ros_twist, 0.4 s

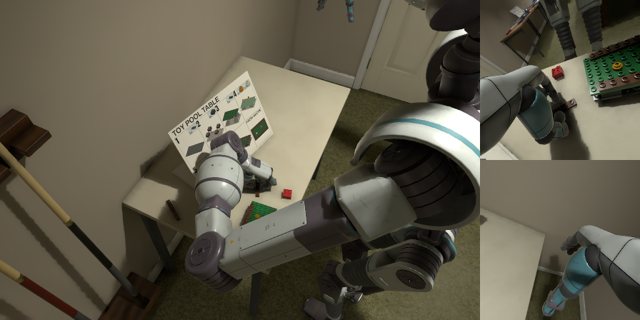R 604 -572 1112, 0 0 -100, 100 0 0, 119, tips 21 -14 152, 30 130 154, 6 130 155. L 461 95 746, 1 0 -100, 78 62 1, 11, tips 24 -36 133, 26 -81 136, 9 -54 93. Camera 47 690 1866, 39 -46 -80, -77 -64 0

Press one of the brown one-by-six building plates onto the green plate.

right_twist: {linear: {x: 0.000, y: 0.000, z: 0.000}, angular: {x: 0.00, y: 0.00, z: 0.00}}
right_gripper: {position: 0.119}
right_thumb: {thumb_x: 0.000, thumb_y: 0.000, thumb_z: 0.000}
right_index: {index_x: 0.000, index_y: 0.000, index_z: 0.000}
right_middle: {middle_x: 0.000, middle_y: 0.000, middle_z: 0.000}
left_twist: {linear: {x: 0.000, y: 0.000, z: 0.000}, angular: {x: 0.00, y: 0.00, z: 0.00}}
left_gripper: {position: 0.004}
left_thumb: {thumb_x: 0.000, thumb_y: -0.011, thumb_z: 0.000}
left_index: {index_x: 0.004, index_y: 0.015, index_z: 0.000}
left_middle: {middle_x: 0.000, middle_y: 0.000, middle_z: 0.000}
